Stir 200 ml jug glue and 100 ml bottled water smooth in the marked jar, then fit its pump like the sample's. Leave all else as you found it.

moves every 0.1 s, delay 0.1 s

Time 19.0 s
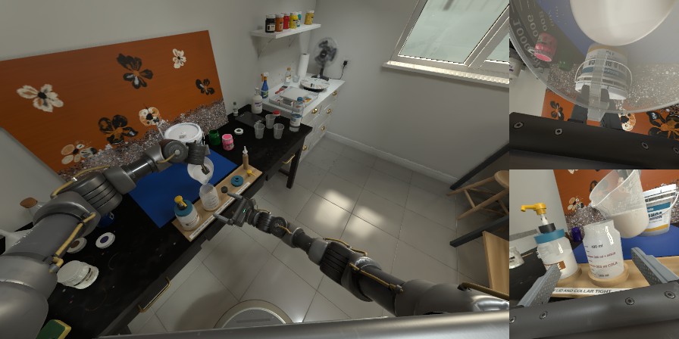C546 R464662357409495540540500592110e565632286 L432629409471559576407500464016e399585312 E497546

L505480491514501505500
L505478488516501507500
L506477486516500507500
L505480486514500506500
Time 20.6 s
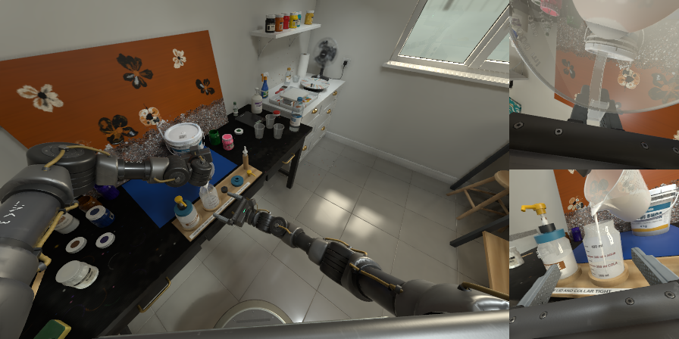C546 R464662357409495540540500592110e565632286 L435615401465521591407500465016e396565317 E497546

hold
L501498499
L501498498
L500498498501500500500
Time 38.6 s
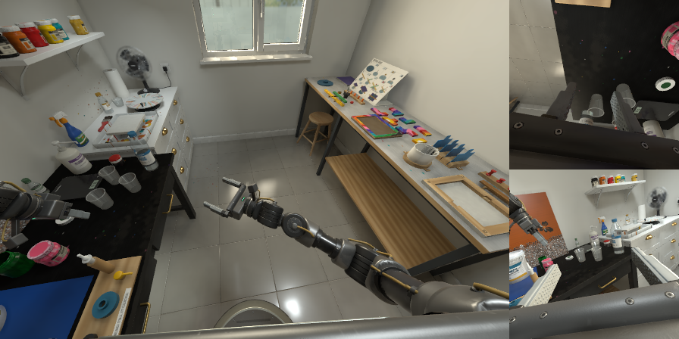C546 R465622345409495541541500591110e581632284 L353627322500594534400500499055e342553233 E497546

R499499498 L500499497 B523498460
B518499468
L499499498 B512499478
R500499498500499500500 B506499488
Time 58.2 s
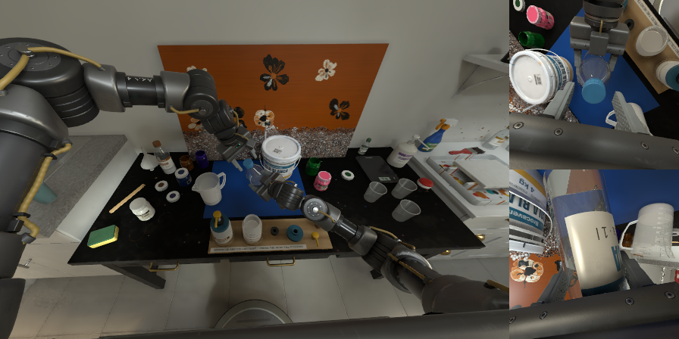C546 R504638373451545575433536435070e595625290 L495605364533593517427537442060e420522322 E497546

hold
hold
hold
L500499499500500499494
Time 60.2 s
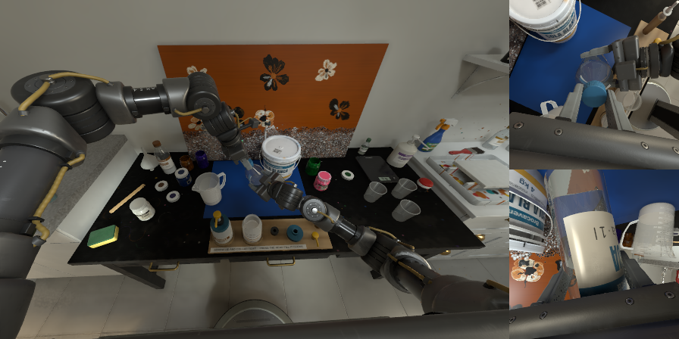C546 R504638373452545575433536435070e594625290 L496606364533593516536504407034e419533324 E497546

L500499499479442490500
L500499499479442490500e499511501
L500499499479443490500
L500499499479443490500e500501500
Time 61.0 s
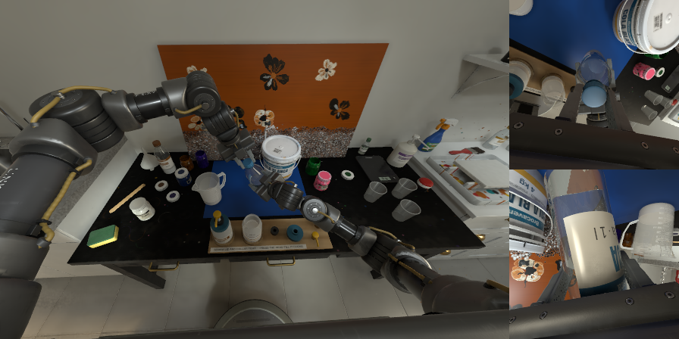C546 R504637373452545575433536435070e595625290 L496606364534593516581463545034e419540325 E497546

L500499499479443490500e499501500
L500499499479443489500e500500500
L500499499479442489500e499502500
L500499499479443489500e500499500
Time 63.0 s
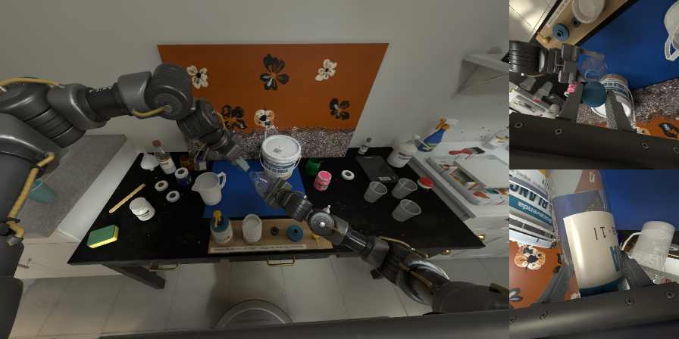C546 R512641368453538580442555440070e602626284 L492596349543588522441508581034e405534321 E497546

R523507484519496488500 L497514453531545500500e466523487
R517510485518497487500 L498522459533544501500e470535488
R511512487516497487500e504505487 L497528464535542502500e472545487
R503512489514498488500e497508488 L498533469536538503500e474554484
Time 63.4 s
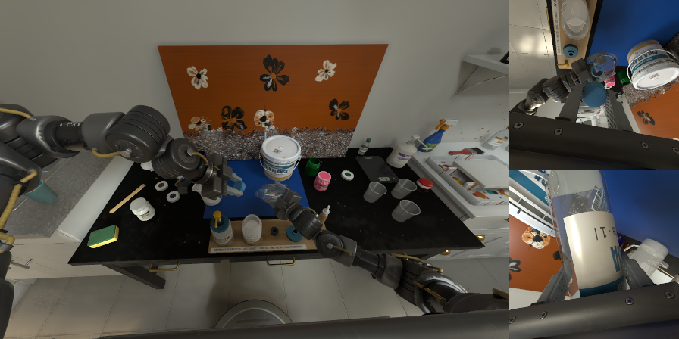C546 R521645362454525585456577454070e609627273 L490603331557577527498468595034e391543315 E497546

R498513492513499489500e491510489 L498535473535535503500
R495512493510500491500e487510491 L499535477533531503500
R496508495508500493500 L498534481532527503500
R497505496506500495500 L499533483531524503500
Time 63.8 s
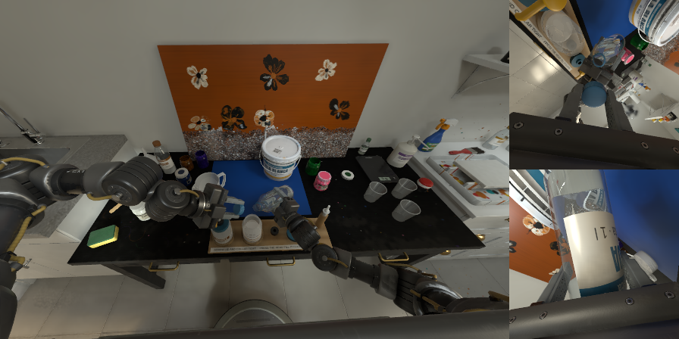C546 R520650359456517588469589467071e607630269 L490616321568566532539431561034e381566307 E497546

R498504497 L499533484531522504500
L499533484532521504500
R500498500501500499500 L499532485532520504500
L499532485532520504500
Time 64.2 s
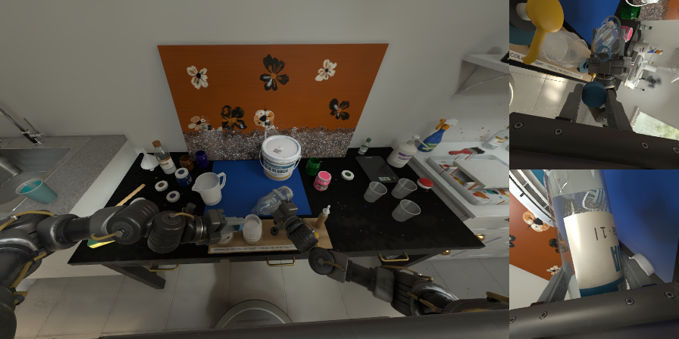C546 R520652358456516588472591470071e605631268 L490630314575555536555417513034e373592289 E497546

L499533485534519505500
L499535484535518505500e497530454
L500538482539518506500e500526457
L499541481543518507500e503523461
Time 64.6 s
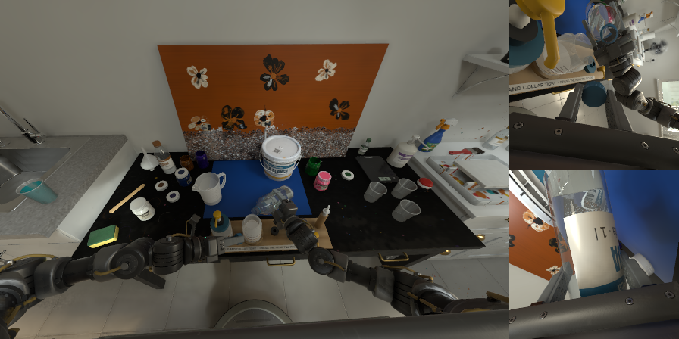C546 R520652358456516588472591470071e605631268 L489644308582544538557427461034e370607269 E497546

L499543479546517508500
L498547478550517509500
L499542480545514508500
L498532485535509506500
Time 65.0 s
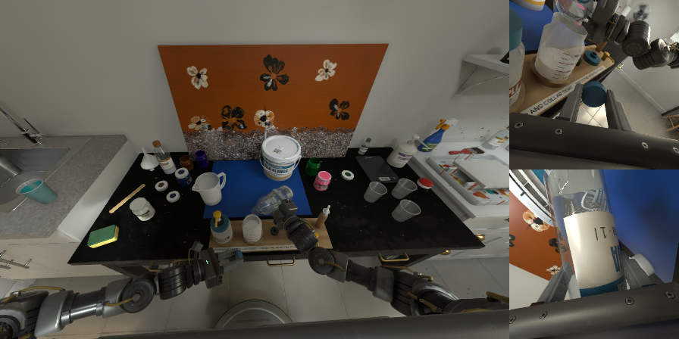C546 R520652358456516588472591470071e605631268 L489662300587528541547475416034e373616254 E497546

L500518490521505504500
L500507496510502502500
hold
hold
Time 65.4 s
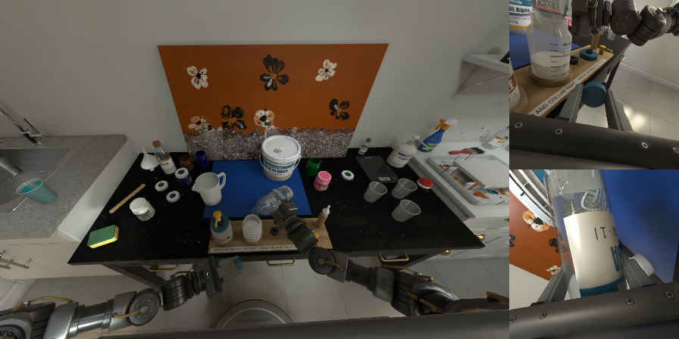C546 R520652358456516588472591470071e605631268 L488668297589521541542500409034e376620250 E497546

hold
hold
hold
L500500500
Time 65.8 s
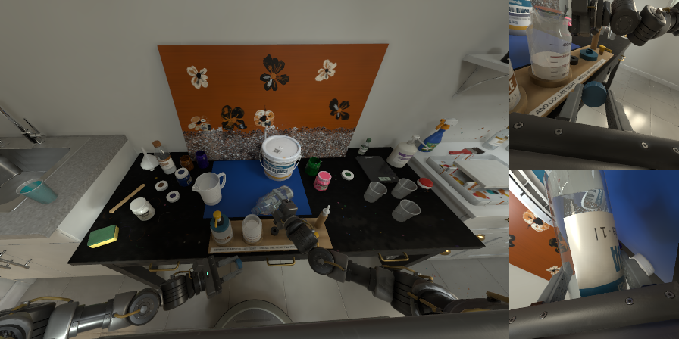C546 R520652358456516588472591470071e605631268 L488668297589521541542500409034e376620250 E497546

hold
hold
R501499501505500496500
R502498502508500493500
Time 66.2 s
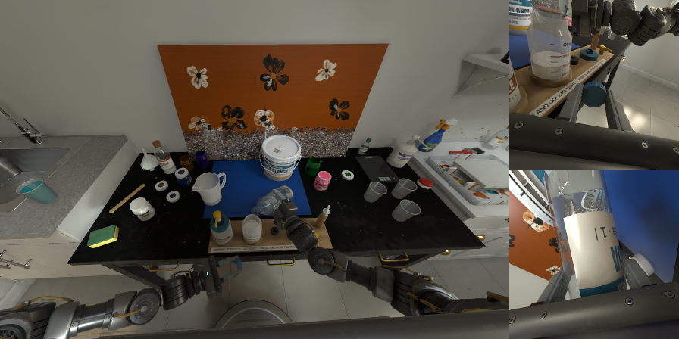C546 R520652358456516588472591470071e605631268 L488668297589521541542500409034e376620250 E497546

R503494503512500489500
R503488503513500488500
R501485501513500488500
R500487500510500491500
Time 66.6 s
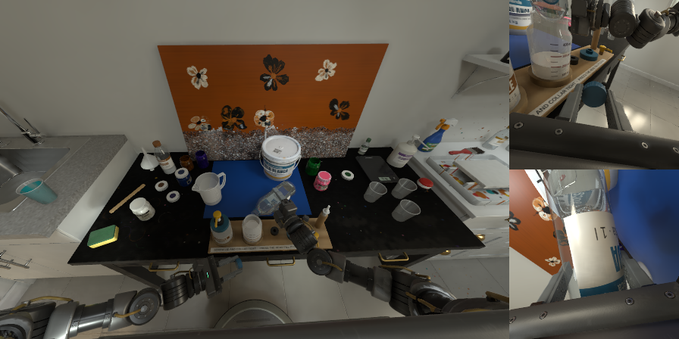C546 R521649360458508590486598485071e604632268 L488668297589521541542500409034e376620250 E497546

R500489500507500494500
R500492500505500496500
R500494499503500497500
R500496499502500498500
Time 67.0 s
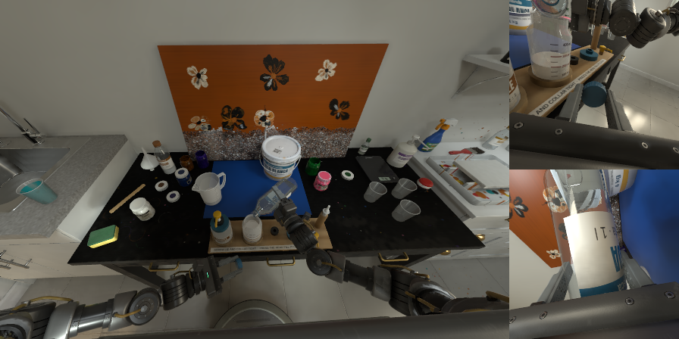C546 R521646360458503591495600494071e604632269 L488668297589521541542500409034e376620250 E497546

R500496500
R500497500501500500500
R500498500501500500500
hold
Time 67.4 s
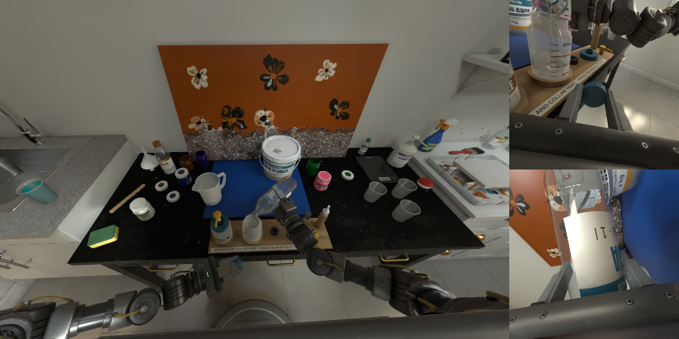C546 R521645360458502591496600495071e604631269 L488668297589521541542500409034e376620250 E497546

R500498499
hold
R500498499501500499500
hold
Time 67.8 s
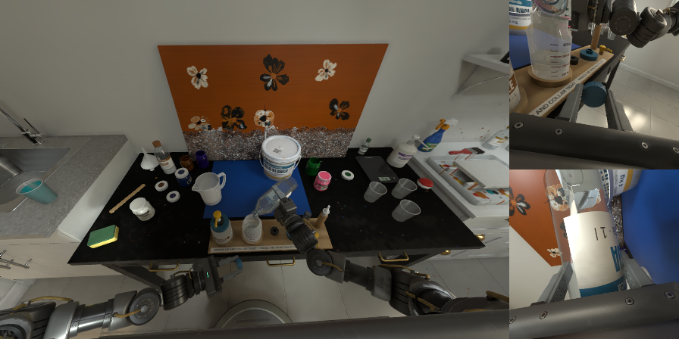C546 R521644360458502591496600496071e604631269 L488668297589521541542500409034e376620250 E497546

hold
hold
hold
hold
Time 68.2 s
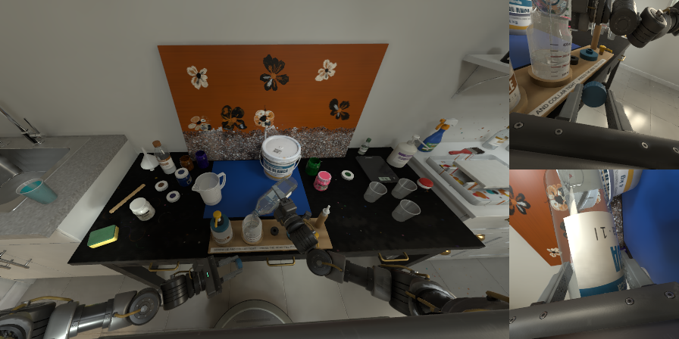C546 R521645360458502591496600496071e604631269 L488668297589521541542500409034e376620250 E497546

R500498500
hold
hold
hold
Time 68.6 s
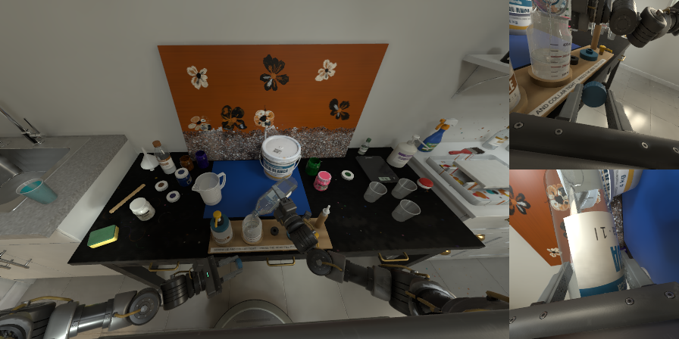C546 R521644360458502591496600496071e604631269 L488668297589521541542500409034e376620250 E497546

hold
hold
hold
hold
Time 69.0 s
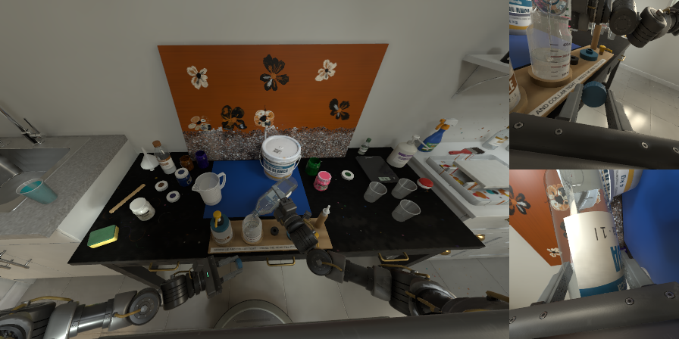C546 R521644360458502591496600496070e604631269 L488668297589521541542500409034e376620250 E497546

hold
R500498499
hold
R500498499501500499500
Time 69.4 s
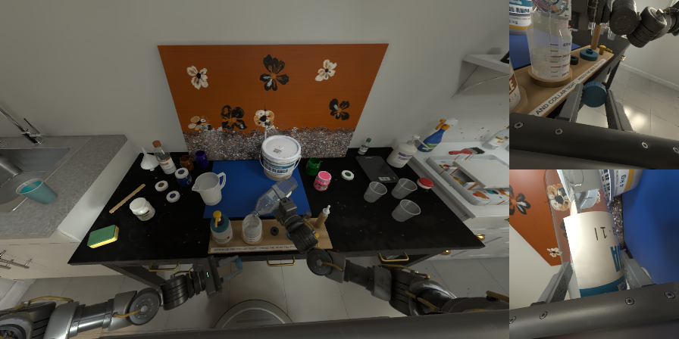C546 R521644360458502591496600496070e604631269 L488668297589521541542500409034e376620250 E497546

hold
hold
hold
hold
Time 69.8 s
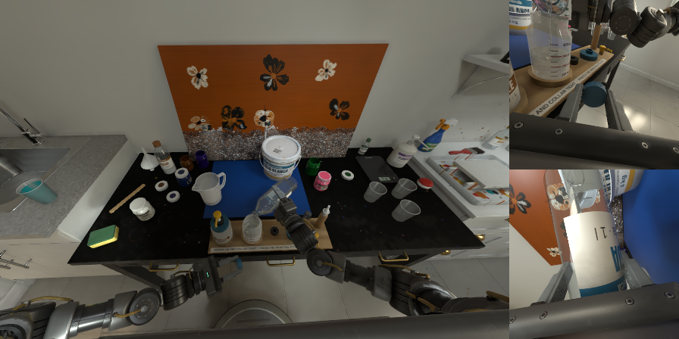C546 R521644360458502591497600497070e604631269 L488668297589521541542500409034e376620250 E497546

hold
hold
R500499500
hold
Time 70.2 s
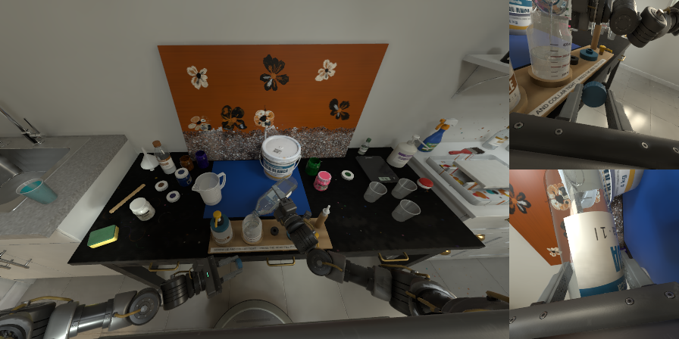C546 R521644360458502591497600497070e604631269 L488668297589521541542500409034e376620250 E497546

hold
hold
hold
hold
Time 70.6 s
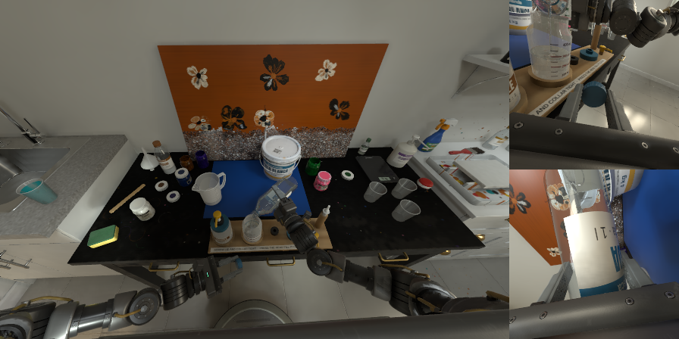C546 R521644360458502591497600497070e604631269 L488668297589521541542500409034e376620250 E497546

hold
hold
hold
hold
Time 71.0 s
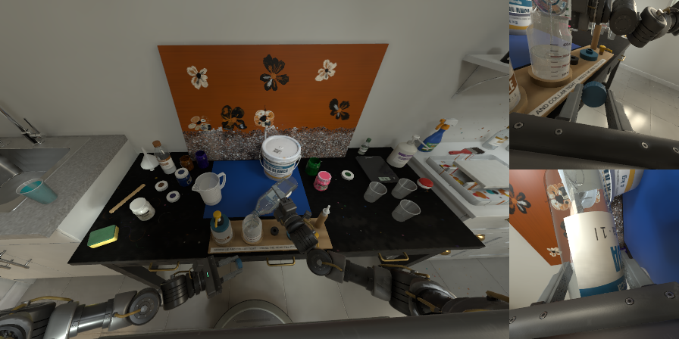C546 R521644360458502591497600497070e604631269 L488668297589521541542500409034e376620250 E497546

hold
hold
R500498499501500500500
hold
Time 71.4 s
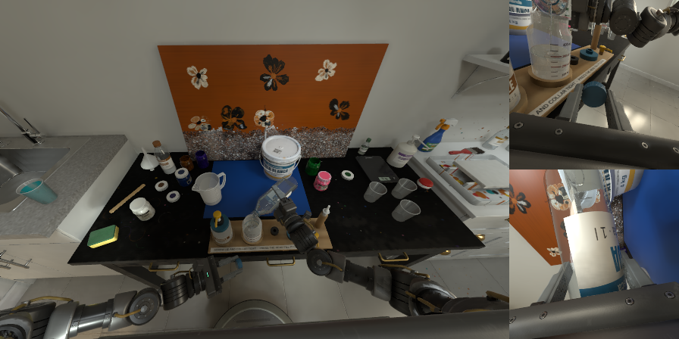C546 R521644360458502591497600497070e604631269 L488668297589521541542500409034e376620250 E497546

hold
hold
hold
hold
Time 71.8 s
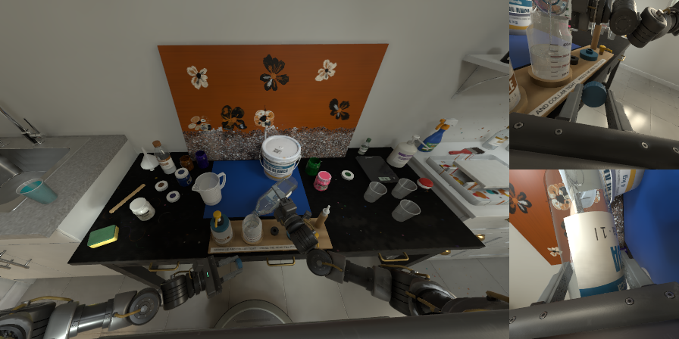C546 R521644360458501591497600497070e604631269 L488668297589521541542500409034e376620250 E497546

R500498500
hold
hold
hold
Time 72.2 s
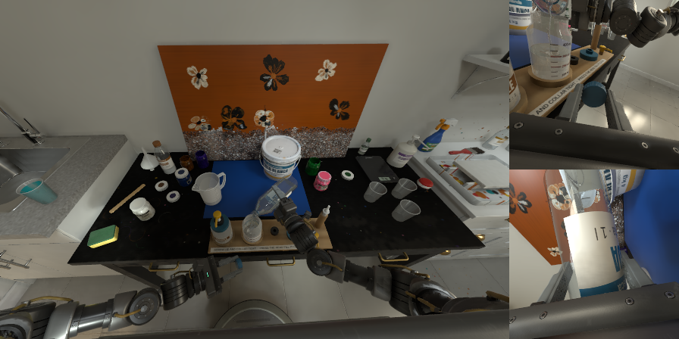C546 R521644360458501591497600497070e604631269 L488668297589521541542500409034e376620250 E497546

hold
hold
R500500500500500500500
R500506500497500503500
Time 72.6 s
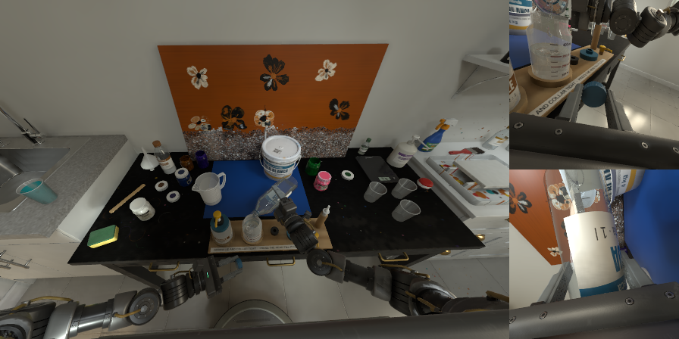C546 R521644360458501591497600497070e604631269 L488668297589521541542500409034e376620250 E497546

R500511499493500507500
R500513499490500509500
R499511499490500509500
R499510498491500509500
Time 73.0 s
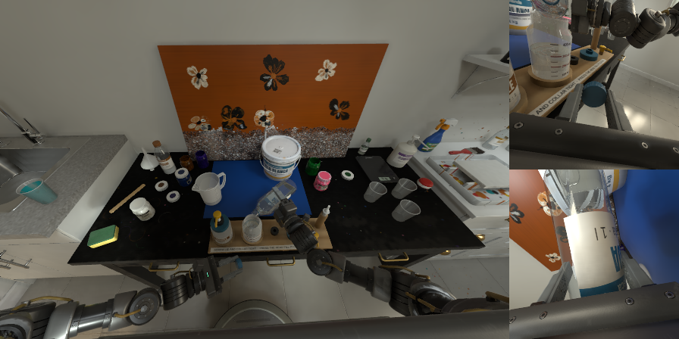C546 R521648360458507590488598487070e604632268 L488668297589521541542500409034e376620250 E497546

R498509497491500509500
R498505497491500509500
R497500497491500508500
R498498497495500505500
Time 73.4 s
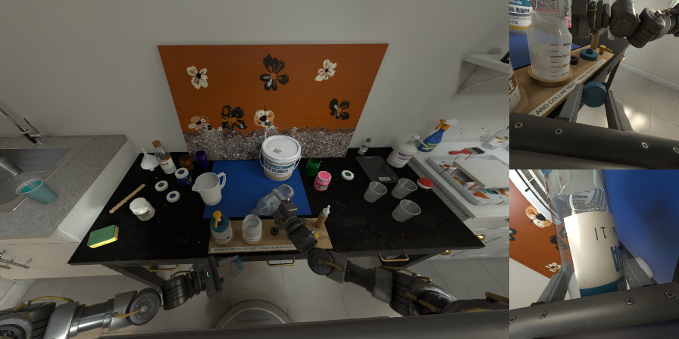C546 R520652359456514589475593474070e604632267 L488668297589521541542500409034e376620250 E497546

hold
hold
hold
hold
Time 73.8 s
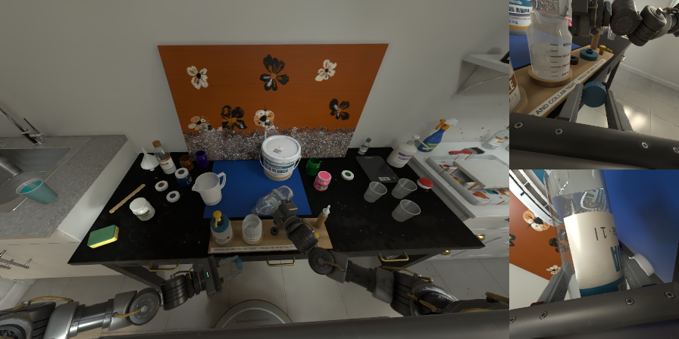C546 R520652358456515588472591470070e605632267 L488668297589521541542500409034e376620250 E497546

hold
R501495501497500503500 L503490505489498498500
R502490503494500506500 L507480511477494496500
R504484505490500510500e513490511 L511469518464490494500
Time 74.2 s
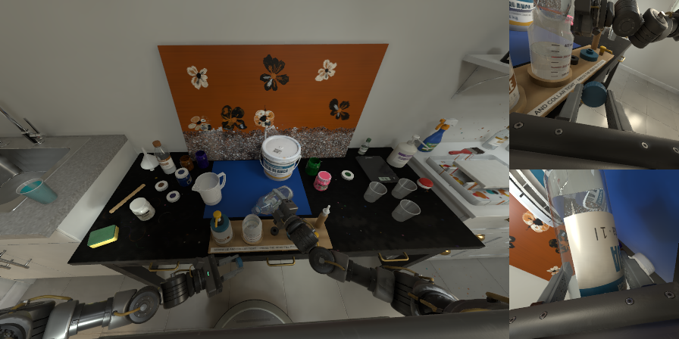C546 R520651359456517588469589468070e605632267 L489666299588523541544490411034e376620251 E497546

R504483506487500512500 L513463520457487492500
R500482508486501512500 L514458522454484491500e501488535
R494483511485502512500 L514458521454483491500
R486486512485503511500 L512462519457482492500
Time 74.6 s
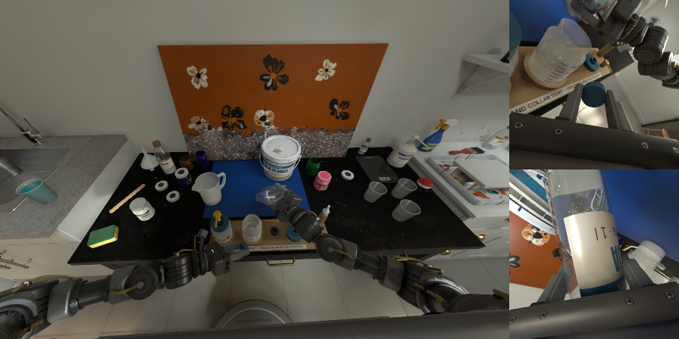C546 R520644361453525584455576452070e610627272 L494651307584538540555440442034e375617260 E497546

R481488514485504510500 L511466518461482494500
R478489514486504509500 L510467518464482494500
R478490515486504509500 L510468517466481494500
R478492514487504509500 L510470516467481495500
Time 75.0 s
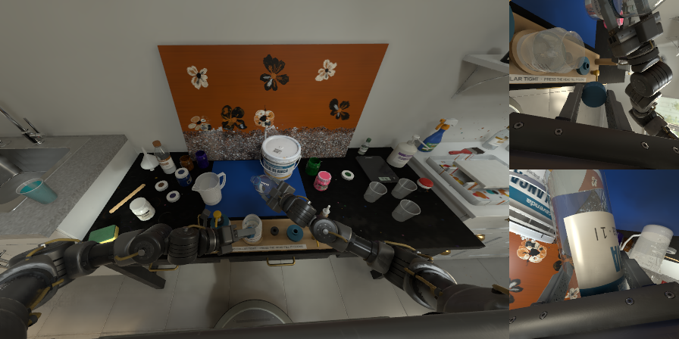C546 R513640367453537580442556440070e605626281 L499637314578550537556417495034e379609279 E497546

R480492512489503508500 L509470516468480496500
R484493509491503506500 L508470517468478496500
R489494507493502505500 L508471517469478496500e527441552
R492495504496501503500 L507471519468476496500e527435546
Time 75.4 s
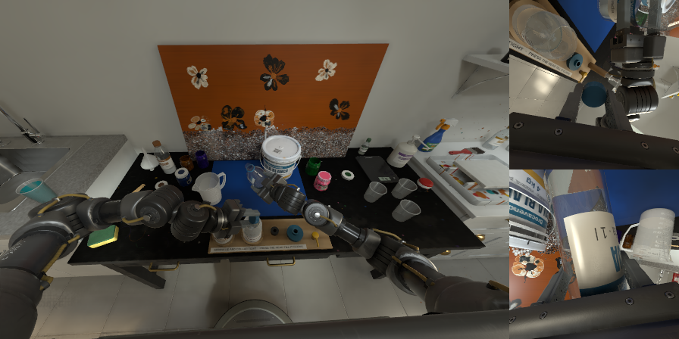C546 R506638372452543576435541436070e598625288 L502626320573560534546421539034e388592302 E497546

L506469522466472496500e528434539
R499498499500500500500 L504468525465468497500
R500499499500500500500 L502468529464465497500
L498470533464462497500
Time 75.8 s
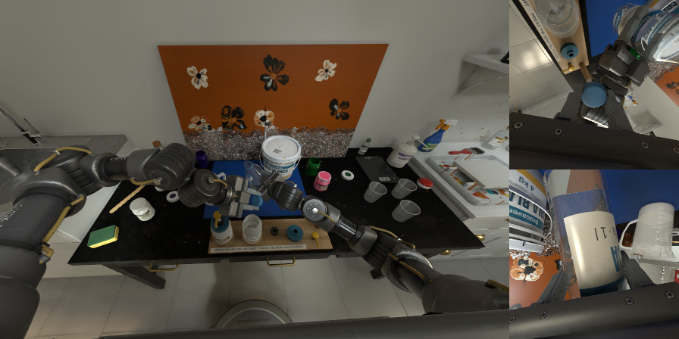C546 R503638373451545575433536435070e595624290 L505613330563572530514452587034e398568317 E497546

L494472536465460497500
L490475538467459498500
R500498499500500500500 L487478542469458498500
L484480544470456499500e518466504
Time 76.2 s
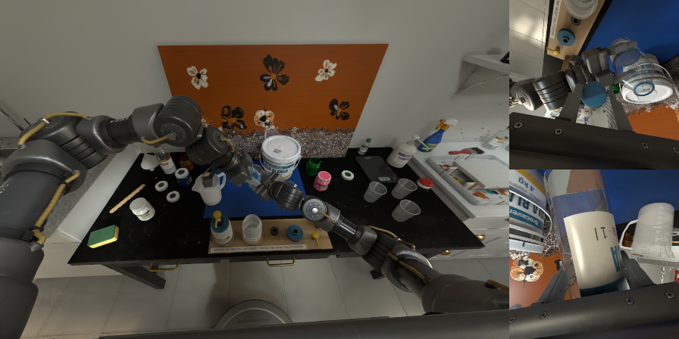C546 R503638373451545575433536435070e595624290 L502602346550583524461497592034e406550322 E497546

R501499499 L483482544472455501500e520455502
L483483542476458502500e524455501
L486487533483466502500e522467500
L491491522490477501500e516480500
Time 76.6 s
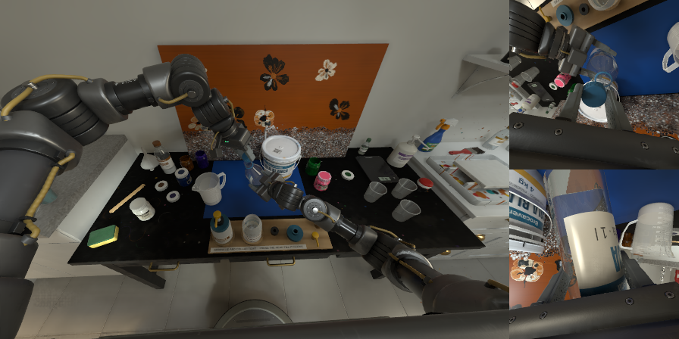C546 R504637373451545575433536435070e595624290 L495595363537591517417524550034e414535323 E497546

L495495510495489500500
hold
L499500499500500500500
hold
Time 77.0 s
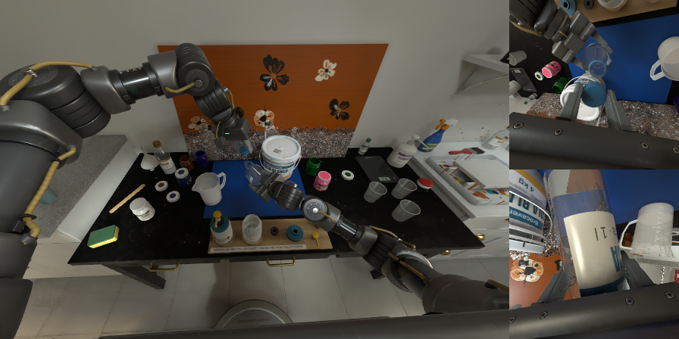C546 R504638373451545575433536435070e595624290 L493593367534593516410527535034e418530323 E497546

hold
hold
hold
L500500499
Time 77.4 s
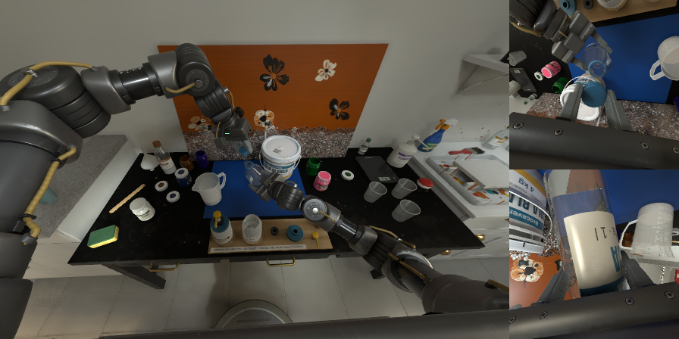C546 R504638373451545575433536435070e595624290 L493594367534593516410527535034e418530323 E497546

hold
hold
hold
L501506496499497500500
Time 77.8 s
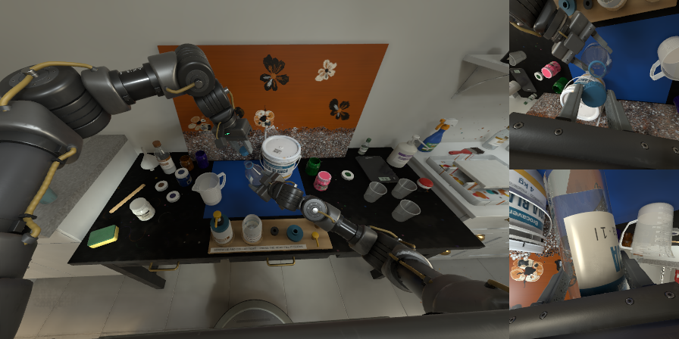C546 R504638373451545575433536435070e595624290 L493594367534593516410527535034e418530323 E497546

L502512493498494499500
L503520491497492499500
L503522492497491498500
L503520495
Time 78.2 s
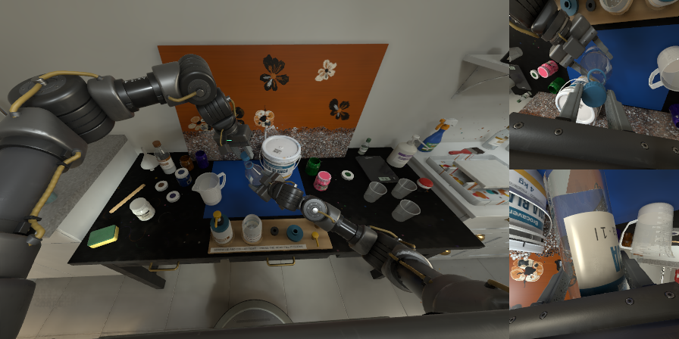C546 R504638373451545575433536435070e595624290 L494599365534593516408529527034e418533324 E497546

L503514498
L504510501
L504508501
L502505500
